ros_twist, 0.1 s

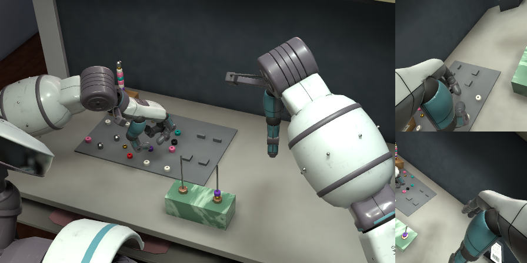R 590 -403 306, 0 0 -100, 100 0 0, 119, tips 21 -14 152, 30 130 154, 6 130 155. L 728 -59 81, 2 -1 -100, -77 64 -2, 7, tips 24 -39 133, 26 -78 135, 9 -54 92. Base. Camera -407 -519 1071, 76 22 -61, 26 -96 -3

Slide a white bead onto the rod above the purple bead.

right_twist: {linear: {x: 0.000, y: 0.000, z: 0.000}, angular: {x: 0.00, y: 0.00, z: 0.00}}
right_gripper: {position: 0.119}
right_thumb: {thumb_x: 0.000, thumb_y: 0.000, thumb_z: 0.000}
right_index: {index_x: 0.000, index_y: 0.000, index_z: 0.000}
right_middle: {middle_x: 0.000, middle_y: 0.000, middle_z: 0.000}
left_twist: {linear: {x: 0.025, y: 0.069, z: -0.130}, angular: {x: 0.00, y: 0.00, z: 0.00}}
left_gripper: {position: 0.007}
left_thumb: {thumb_x: 0.000, thumb_y: 0.000, thumb_z: 0.000}
left_index: {index_x: 0.000, index_y: 0.000, index_z: 0.000}
left_middle: {middle_x: 0.000, middle_y: 0.000, middle_z: 0.000}
cmd_vel: {linear: {x: 0.000, y: 0.000}, angular: {z: 0.00}}
